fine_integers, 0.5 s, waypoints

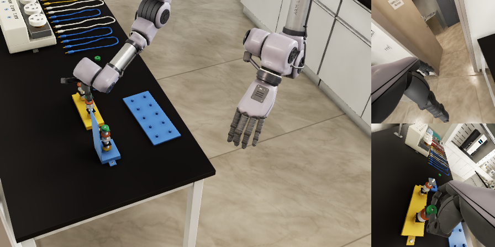R 409 -358 128, 1 1 -100, -77 -63 -1, 12, tips 14 28 108, 22 63 110, 5 45 63, -12 43 55, -28 40 51. L 495 296 420, 0 0 -100, -100 0 0, 96, tips 15 12 123, 26 -105 124, 5 -106 125, -16 -106 122, -40 -102 103. Base. Camera 1338 602 1285, -62 -36 -70, -55 84 5
40874,-35850,12773,-28310,13419,-60,1150,1402,2755,10799,2232,6295,10992,500,4516,6279,-1183,4341,5547,-2762,3957,5101,49509,29576,42028,-22205,22203,-19,9600,1502,1197,12309,2592,-10542,12444,500,-10618,12530,-1612,-10633,12168,-3972,-10202,10319,0,0,0

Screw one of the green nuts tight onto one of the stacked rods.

40750,-36063,12894,-31253,-2141,81,1876,1435,2265,10785,2236,6728,10978,500,4467,6475,-1173,4246,5747,-2751,3911,5248,49430,29617,42013,-22208,22218,-4,9600,1500,1194,12310,2592,-10540,12445,500,-10616,12531,-1611,-10633,12168,-3972,-10201,10319,7,-4,-1
